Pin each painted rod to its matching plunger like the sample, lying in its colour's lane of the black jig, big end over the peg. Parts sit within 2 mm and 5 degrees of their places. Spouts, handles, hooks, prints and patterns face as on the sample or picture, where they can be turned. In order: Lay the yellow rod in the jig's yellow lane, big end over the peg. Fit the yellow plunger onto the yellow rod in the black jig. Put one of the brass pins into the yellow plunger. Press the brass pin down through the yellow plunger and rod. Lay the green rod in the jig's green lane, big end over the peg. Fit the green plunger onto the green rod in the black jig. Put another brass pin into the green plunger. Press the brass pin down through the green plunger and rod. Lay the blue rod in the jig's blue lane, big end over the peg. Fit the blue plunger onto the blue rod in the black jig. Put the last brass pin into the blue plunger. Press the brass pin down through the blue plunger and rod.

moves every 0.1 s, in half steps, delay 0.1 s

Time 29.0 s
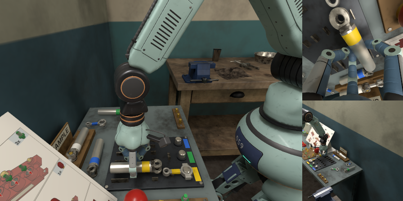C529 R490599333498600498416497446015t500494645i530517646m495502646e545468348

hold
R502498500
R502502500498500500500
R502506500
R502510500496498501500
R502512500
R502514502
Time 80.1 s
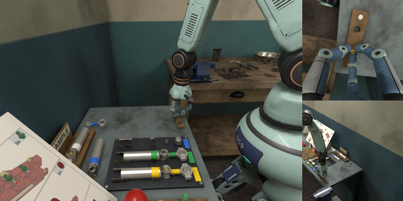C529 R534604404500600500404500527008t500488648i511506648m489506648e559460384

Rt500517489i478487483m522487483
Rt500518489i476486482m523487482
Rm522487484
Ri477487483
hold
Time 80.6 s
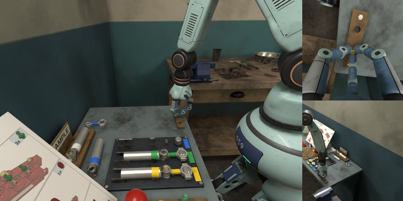C529 R534604404500600500404500527005t500489646i509505646m491505646e559460384

hold
R500490500
R500478500
R500462498
R499448492
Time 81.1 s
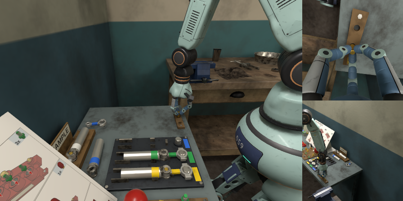C529 R534599404500600500404500527005t500489646i509506646m491505646e562457382

R492448473
R483460452
R472476427
R465490408
R463496396
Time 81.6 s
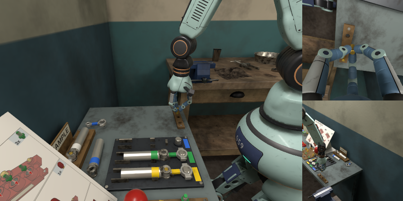C529 R529590389500600501404500527005t500489646i509506646m491505646e568452371

R463498394498500500500
R461500392
R461500394i478486484m522488485
R461500394
R464502398496500501500
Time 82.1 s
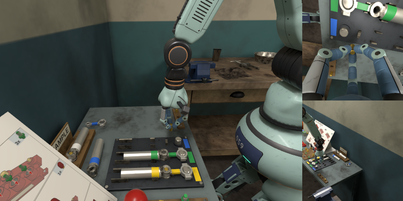C529 R519590361500600501404500527005t500489646i509505646m491505646e565453360

R470508413
R477512435
R487514461
R494510485
R497506496
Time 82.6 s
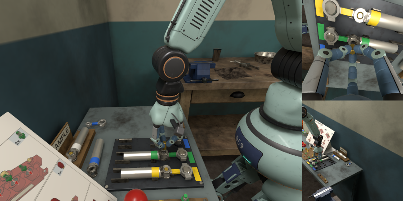C529 R514592346500600500404500527005t500489646i509505646m491505646e560456354

R500502498
hold
R500500500
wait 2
R500502500
R500506500
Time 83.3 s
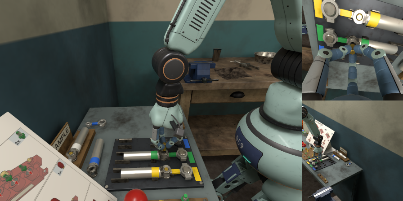C529 R513593345500600500404500527005t500489646i509505646m491505646e559456354

R498510500
R498510500
R500510500
R502514500
R500516500
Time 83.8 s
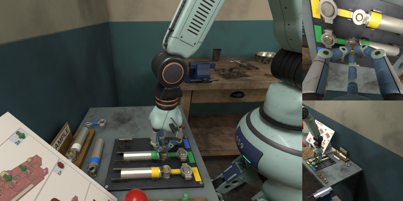C529 R513596345500600500404500527005t500489646i509505646m491505646e557458354

R500518500
R500518500
R500516500
R500512500
hold
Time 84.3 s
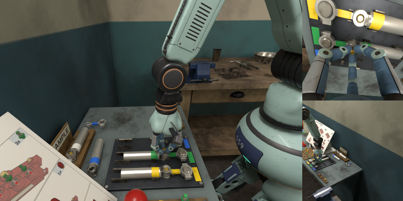C529 R513598345500600500404500527005t500489646i509505646m491505646e555459353

hold
Rt500509496i488492493m511494494
Rt500499500i499500500m501500500
Rt500498500i502501500m498501500
Rt500496500i504502500m497502500
Rt500497499m496502500
Rt500497500
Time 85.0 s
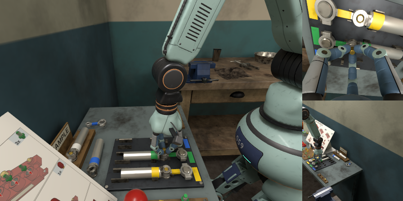C529 R513599345500600500404500527009t500486646i511506645m490505645e555460353

Ri504503502m496503502
Ri505503502m495503502
R500504500t500494501i512507503m488507503
R500496500i514508503m486508503
R500484500i514508503m486509503
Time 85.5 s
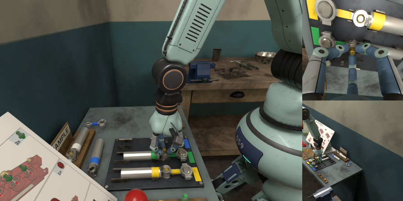C529 R513598345500600500404500527025t500479646i518510646m482510646e555459353

R500470500t500498500i508505502m496503501
R502466500i499500500m502499500
R500474500t500499500i496498500
R500484500
Ri497498499
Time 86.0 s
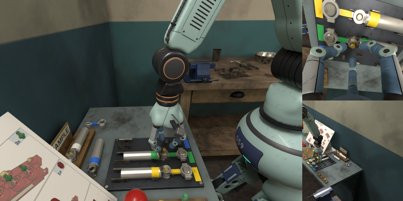C529 R513591345500600500404500527032t500477647i521513647m479512647e560456354

Rm501499500
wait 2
Rt500503500i500500501
Rt500517500i497500503m501499504
Rt500536496i495500507m501499507
Rt500547487i494500507m504497507
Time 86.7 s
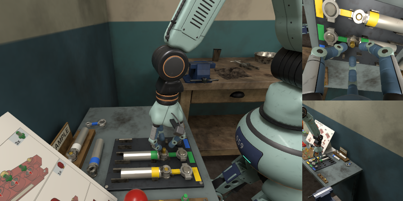C529 R513591345500600500404500527023t500487647i519512649m480512649e560456354

Rt500540483i494500505
Rt500523487m505497501
Ri497500501m504497500
Rt500501499i498499499m504498499
Rt500494504i494495492m510494490
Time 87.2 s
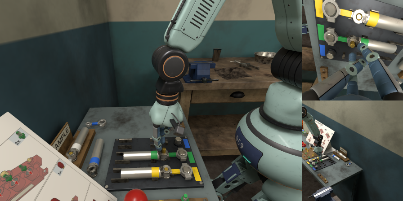C529 R513591345500600500404500527030t500532631i514513656m484508655e560456354

Rt500483511i497495476m505498477
Rt500475513i501496461m498502461
Rt500473512i508502462m490506464
Rt500481509i507504475
Rt500487506i499502485m500503489
